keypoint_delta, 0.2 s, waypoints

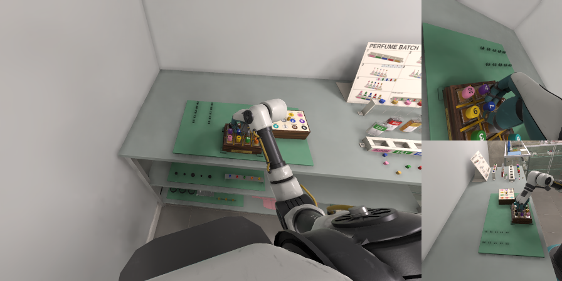R 123 591 491, 2 100 3, -64 -1 77, 14, tips 14 31 125, 24 60 125, 6 61 126, -10 43 56, -22 42 51. Base. Camera 674, 0 80 60, 100 0 0

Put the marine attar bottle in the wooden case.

R500501500505499495495499506t500497500i500504500m500503500r500500500l500500500 B500500500
